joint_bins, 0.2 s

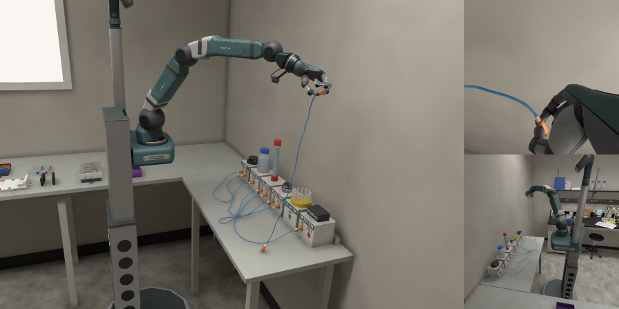R joints 47 26 64 25 -55, 544 -552 686, 3 -75 -66, 98 -10 16, 2, tips 17 34 106, 19 57 108, 6 45 62. Torso joints 859. Camera -189 -1581 897, 35 87 -34, 93 -36 4

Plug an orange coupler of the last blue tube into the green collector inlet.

128 128 128 128 128 0 128 128 128 128 128 128 128 128 128 128
